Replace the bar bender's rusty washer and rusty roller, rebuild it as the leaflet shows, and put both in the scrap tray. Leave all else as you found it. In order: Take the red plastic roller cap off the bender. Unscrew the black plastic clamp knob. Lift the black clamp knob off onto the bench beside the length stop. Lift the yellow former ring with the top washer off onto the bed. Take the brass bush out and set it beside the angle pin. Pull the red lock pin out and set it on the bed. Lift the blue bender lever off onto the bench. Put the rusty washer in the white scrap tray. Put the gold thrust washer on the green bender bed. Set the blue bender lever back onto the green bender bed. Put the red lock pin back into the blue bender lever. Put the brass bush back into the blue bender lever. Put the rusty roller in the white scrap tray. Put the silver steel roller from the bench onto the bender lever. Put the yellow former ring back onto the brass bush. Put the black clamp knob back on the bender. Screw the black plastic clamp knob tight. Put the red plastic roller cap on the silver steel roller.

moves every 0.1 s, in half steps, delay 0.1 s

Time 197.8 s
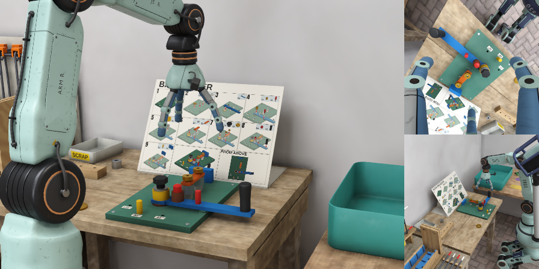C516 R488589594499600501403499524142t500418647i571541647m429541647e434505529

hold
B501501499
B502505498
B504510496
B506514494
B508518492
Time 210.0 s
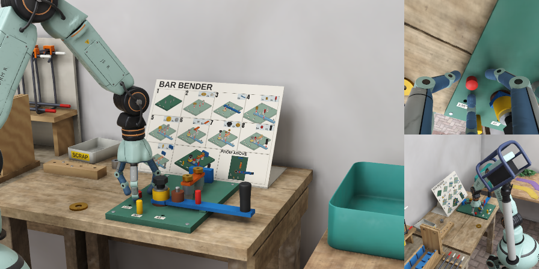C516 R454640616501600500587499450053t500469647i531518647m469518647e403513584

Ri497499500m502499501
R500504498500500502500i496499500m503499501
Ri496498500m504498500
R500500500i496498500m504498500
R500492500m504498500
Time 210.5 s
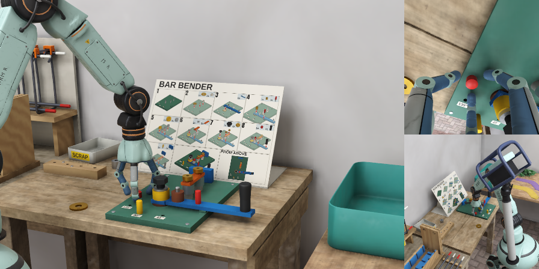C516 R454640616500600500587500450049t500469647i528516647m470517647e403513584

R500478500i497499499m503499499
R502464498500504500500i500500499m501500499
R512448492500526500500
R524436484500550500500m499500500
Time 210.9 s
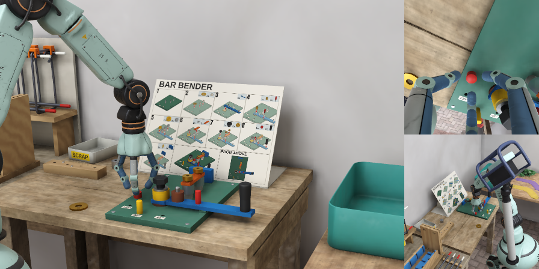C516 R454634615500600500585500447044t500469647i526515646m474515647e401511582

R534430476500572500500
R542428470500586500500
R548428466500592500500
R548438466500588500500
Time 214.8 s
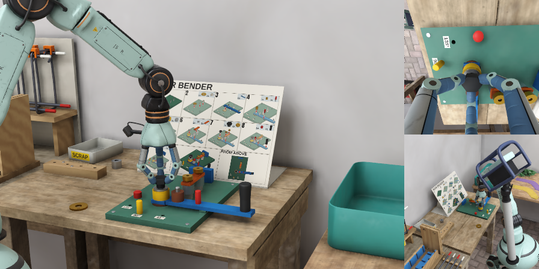C516 R471626604500600500577500564025t500480646i517512645m482510646e405511578

R500498500498400500500
R498498500500398500500i466477472m538480469
R498498500500398502500
R498498500498400502500
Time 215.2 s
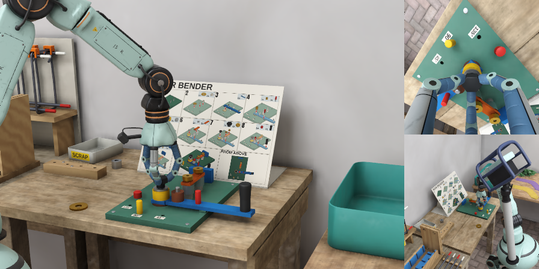C516 R471626604500600500512500599025t500480646i517512645m482510646e405511578

R498498502498400500500
R498498500500400500500
R498498500500400502500
R498498500500400502500
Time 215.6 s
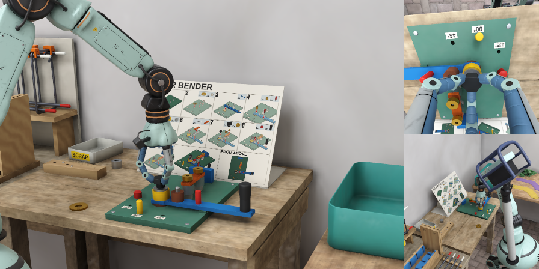C516 R471626604500600500448500585025t500480646i518511645m482510646e405511578

R498498500500398500500
R498498500500400500500
R498498500498408500500
R498498500498424500500
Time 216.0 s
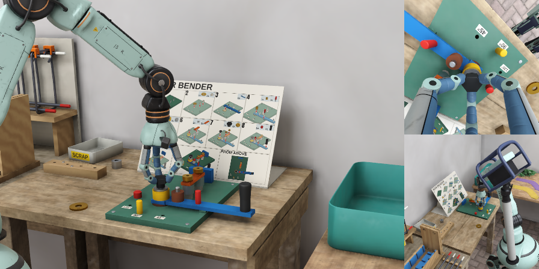C516 R471626604500600500404500527025t500480646i518511645m482510646e405511578

R498498500500456500500
R498498498500486500500
R498498498500498500500
hold
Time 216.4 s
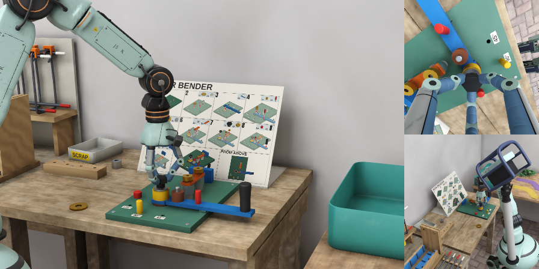C516 R471626604500600500400500491025t500480646i518511645m483510646e405511578

hold
Rt500524487i472482481m530484479
Rt500509496i490493495m512494495
Rt500499500i501500500m499500500
Rt500497500i502501500m498502500
Rt500496500i504503500m496503500
R500500500t500493500i507504500m493505500
Rt500492500i506503501
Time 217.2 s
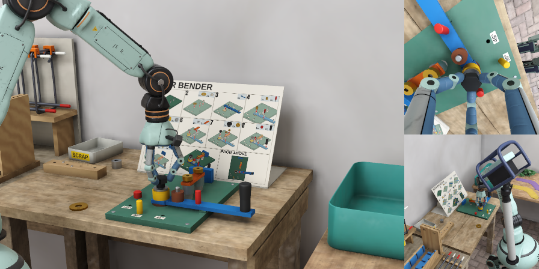C516 R470626604500600500400500491031t500476646i520512646m480511646e405511578

Rt500495500
R500500500500506500500
R500500500500532500500
R500500500500562500500t500501500
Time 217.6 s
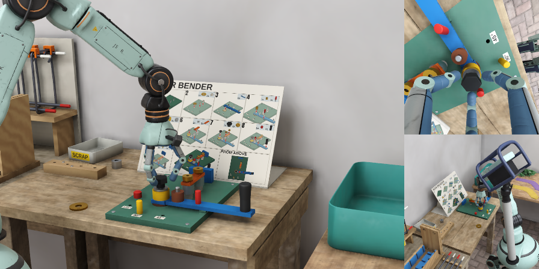C516 R470626604500600500400500493045t500469646i526515646m474515646e405511578

R500500500500586500500
R500500500500598500500
R500500500500600498500
R500500500500602498500
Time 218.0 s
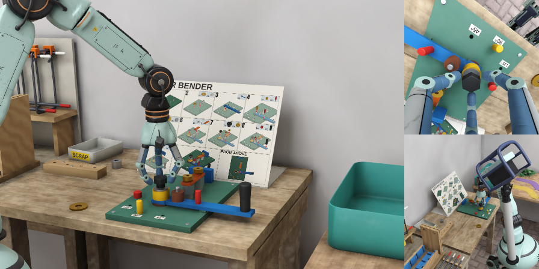C516 R470626604500600500413500549044t500470646i526515647m473515646e405511578

R500500500500602500500
R500500500500604500500
R500500500500604500500
R500500500502604498500
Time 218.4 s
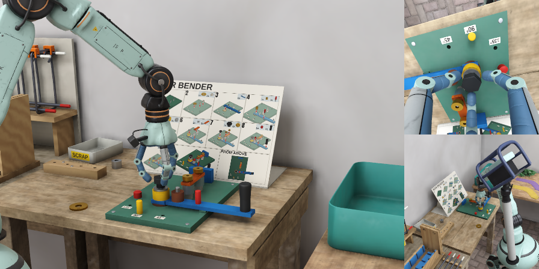C516 R470626604500600500463500593044t500470646i526515647m473515646e405511578

R500500500502602498500
R500500500500600500500
R500500500500604500500
R500500500500602500500
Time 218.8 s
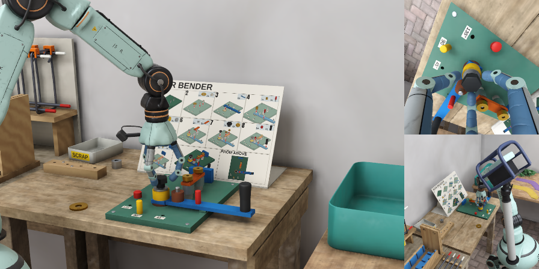C516 R470626604500600500548500588044t500470646i526515647m473515646e405511578

R500500500500604500500
R500500500500604500500
R500500500502602498500
R500500500502602498500
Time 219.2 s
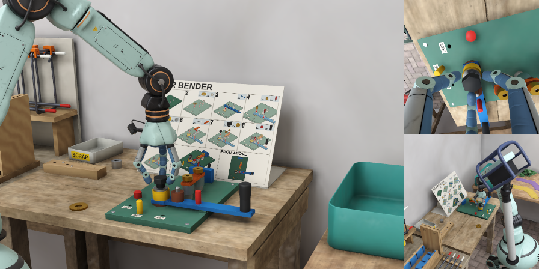C516 R470626604500600500596500529044t500470646i526515647m473515646e405511578

R500500500500600500500
R500500500500602500500
R500500500500602500500
R500500500500602498500
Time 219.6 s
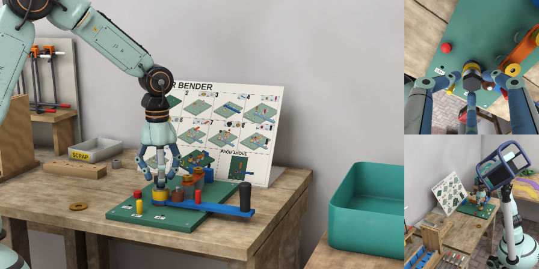C516 R471626604500600500589500454044t500470646i526515647m473515646e405511578

R500500500500604498500
R500500500500604500500
R500500500500602500500
R500500500500600498500
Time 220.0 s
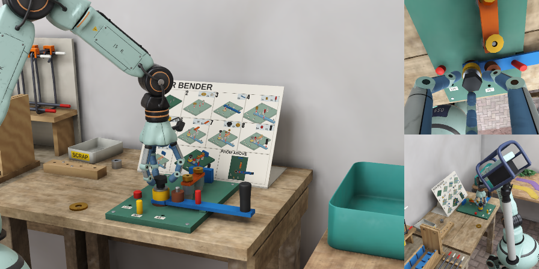C516 R470626604500600500531500405044t500470646i526515647m473515646e405511578

R500500500500592498500
R500500500502576500500
R500500500500544500500
R500500500500516500500
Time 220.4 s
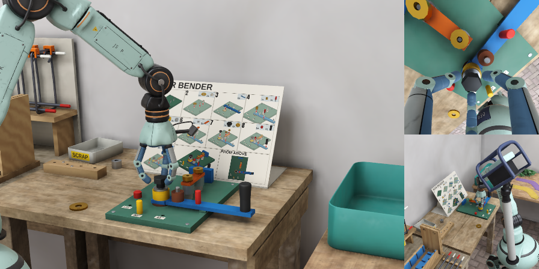C516 R471626604500600500464500407044t500470646i526515647m473515646e405511578

hold
hold
Rt500504500i496497500m504498500
hold
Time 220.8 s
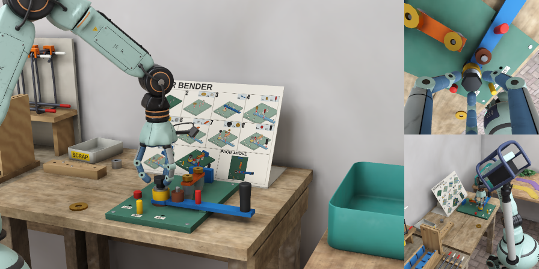C516 R471626604500600500457500409044t500470646i526515647m473515646e405511578

Rt500504500i496497500m504498500
Rt500504500i496498500m504498500
Rt500504500i496498500m504498500
Rt500504500i496498500m504498500
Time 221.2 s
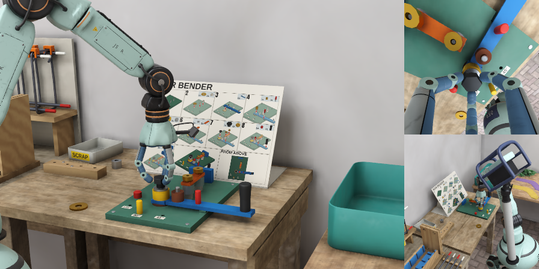C516 R471626604500600500458500409033t500475646i521512647m478513646e405511578

Rt500504500i495498500m504497500
Rt500499500i500500499m504497500
Rt500503499i495497498m504497499
Rt500511495i484491492m514492493
Rt500516493i479488489m518490489
hold
R500500500500494500500
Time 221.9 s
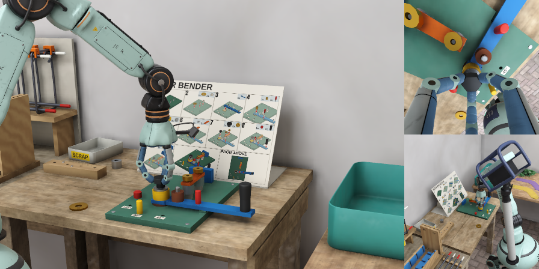C516 R471626604500600500458500409026t500478646i519511646m482511646e405511578

R500498500500468500500
R500498500500436500500
R500498500500414500500
R500498500500402500500
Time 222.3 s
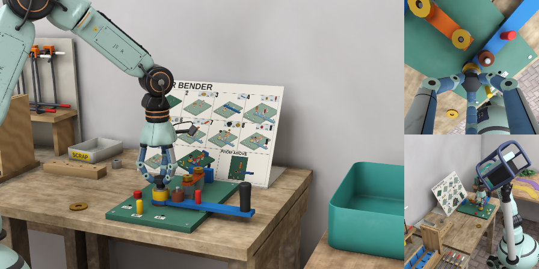C516 R471626604500600500481500402026t500479646i518511646m482510646e405511578

R500498500500398500500t500516493i479487488m520489489
R500498500498398500500t500518491i477485485m523488486
R500498500498396502500t500520490i475484483m525487484
R498500500500398502500
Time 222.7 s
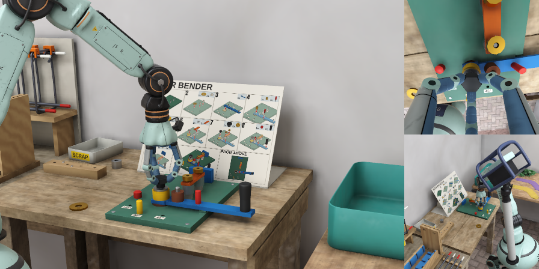C516 R471626604500600500553500415026t500479646i518511646m482510646e405511578

R498498500500398502500
R498498500500396500500i475484484
R500498500500396500500
R500498500500398500500
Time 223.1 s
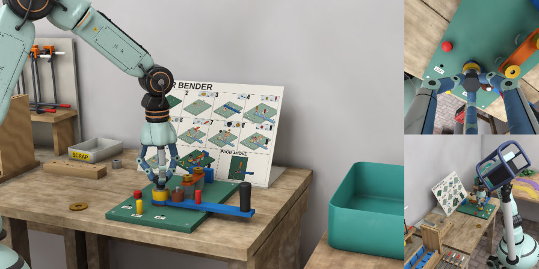C516 R471626604500600500597500477025t500479646i518511646m482510646e405511578

R500498500498396502500
R498498500498398502500
R498498500500396500500
R498498500500396500500
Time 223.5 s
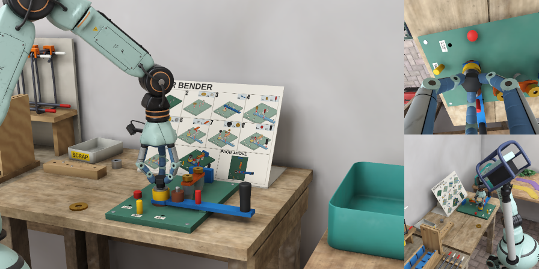C516 R471626604500600500586500551025t500479646i518511646m482510646e405511578

R500498500498396500500
R500498500498396500500
R498498500500398502500
R500498500500396502500
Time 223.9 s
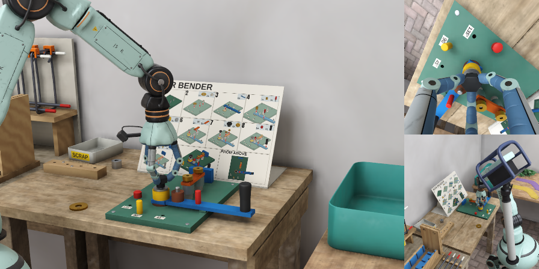C516 R471626604500600500525500597025t500479646i518511646m482510646e405511578

R500498500500398500500
R498498500500398500500
R498498500498398500500
R500498500498398500500i476483484m526487484
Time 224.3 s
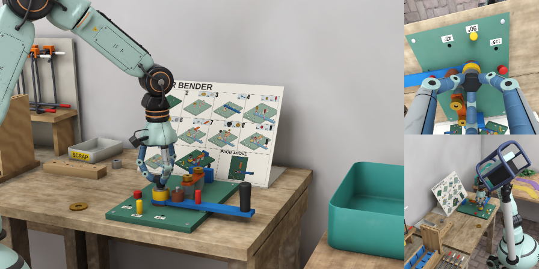C516 R471626604500600500450499587025t500479646i518511646m482510646e405511578

R500498500500396500500
R500498500500398500500
R500498500500406500500
R500498500500422500500
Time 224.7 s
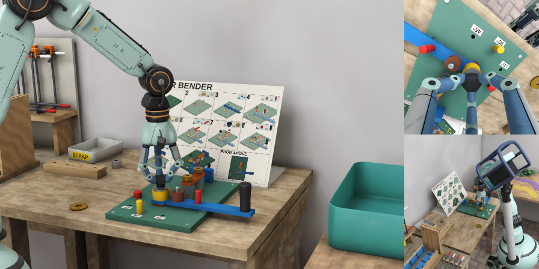C516 R471626604500600500404500528025t500479646i518510646m482510646e405511578

R500498500500454500500
R500498500500484500500t500517492i478485487m523489487
Rt500513494i483487490m518491490
hold
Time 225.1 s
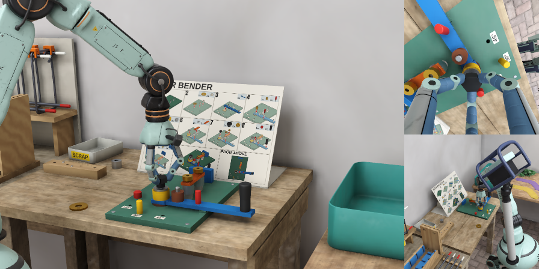C516 R471626604500600500400500491025t500479646i518510646m482510646e405511578

hold
Rt500514494
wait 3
Rt500507497i491494496m509495496
Rt500500499i499500500m501500500
Rt500498500i502501500m498501500
Rt500496500i503502500m497502500
Rt500493500i507504499m493504499
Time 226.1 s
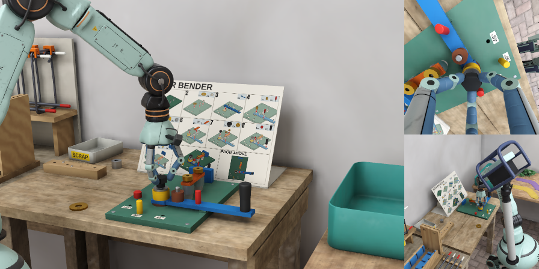C516 R471625604500600500400500491030t500477646i520511647m480512646e405511578

Rt500493501i507504500m493504500
Rt500496500i505503500m495503500
hold
R500500500500516500500
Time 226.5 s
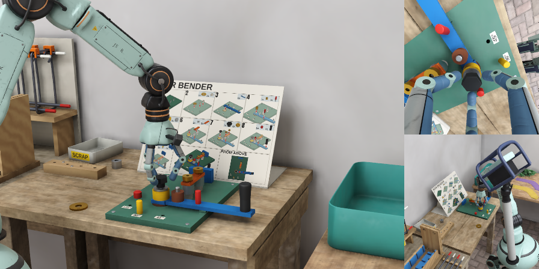C516 R471625604500600500400500491044t500470646i527515647m474515646e405511578

R500500500500548500500
R500500500500576500500
R500500500500592500500
R500500500500600500500
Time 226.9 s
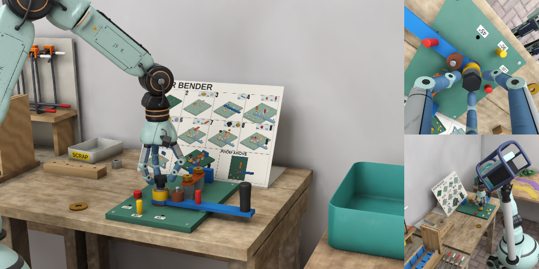C516 R471625604500600500405500532044t500470646i527515647m474515646e405511578

R500500500500602500500
R500500500500602498500
R500500500500602498500
R500500500500604500500
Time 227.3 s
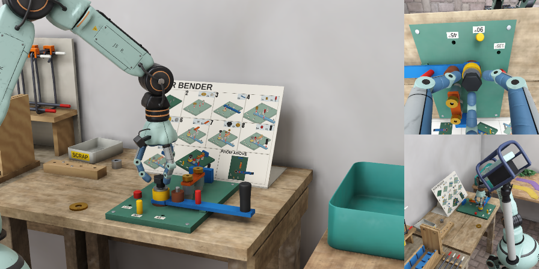C516 R471625604500600500455500589044t500470646i527515647m474515646e405511578

R500500500502602500500
R500500500500602500500
R500500500500602500500
R500500500500604498500
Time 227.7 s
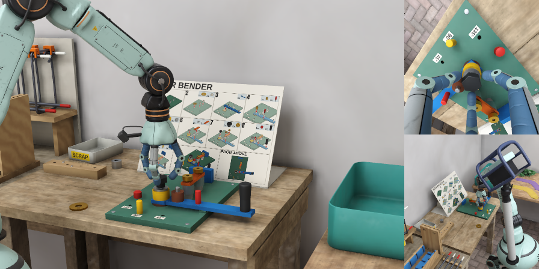C516 R471625604500600500530500595044t500470646i527515647m474515646e405511578

R500500498500602498500
R500500500502602500500
R500500500502600500500
R500500500500602500500
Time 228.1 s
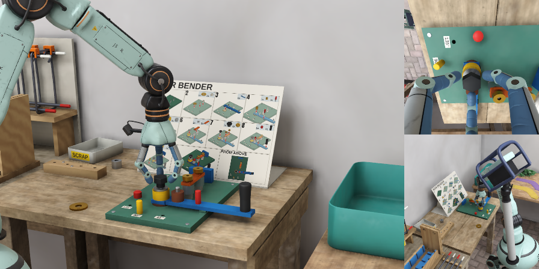C516 R471625604500600500588500547044t500470646i527515647m474515646e405511578

R500500500500604500500
R500500500500602500500
R500500500500604498500
R500500500500604498500
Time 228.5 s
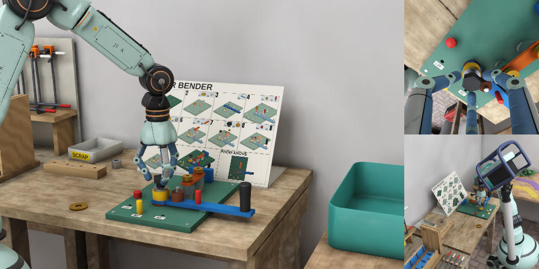C516 R471625604500600500596500472044t500470646i527515647m474515646e405511578

R500500500500602500500
R500500500500602500500
R500500500500602498500
R500500500500602498500
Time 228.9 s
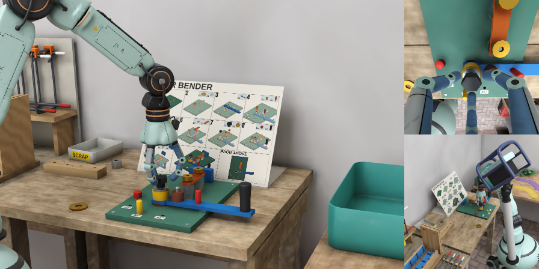C516 R471625604500600500549500413044t500470646i527515647m474515646e405511578

R500500500502602498500
R500500500502598500500
R498500500500586500500
R500500500500560500500
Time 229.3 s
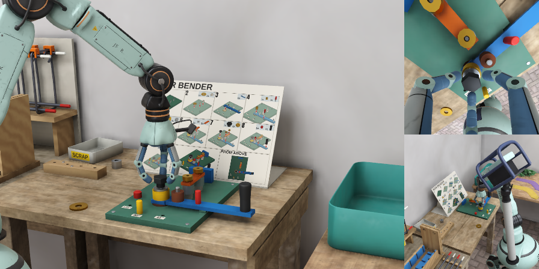C516 R471625604500600500477500403044t500470646i527515647m474515646e405511578

R500500500500528500500
hold
hold
hold
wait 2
